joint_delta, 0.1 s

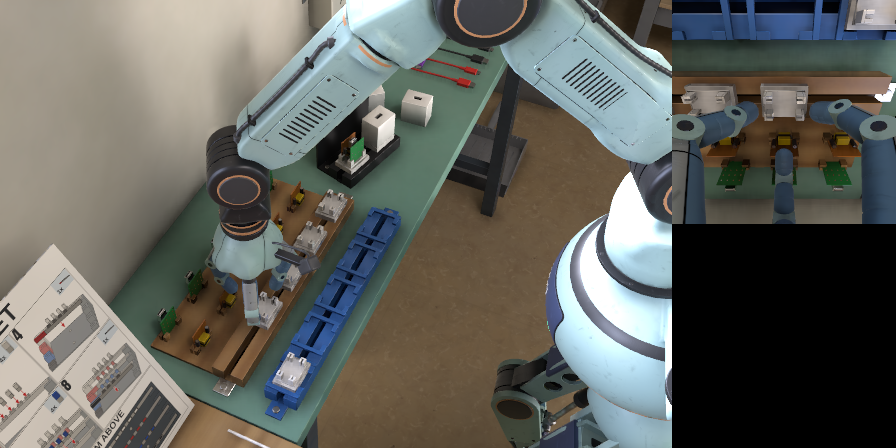R joints -17 34 98 -3 41 -29, 488 153 61, 0 0 -100, 67 74 0, 52, tips 0 -34 146, 30 17 146, -30 17 146. Torso joints 292. Base. Camera 215 805 1031, 15 -63 -76, -97 -23 0

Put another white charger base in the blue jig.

R500509501499489501493t500505500i496497500m505497500
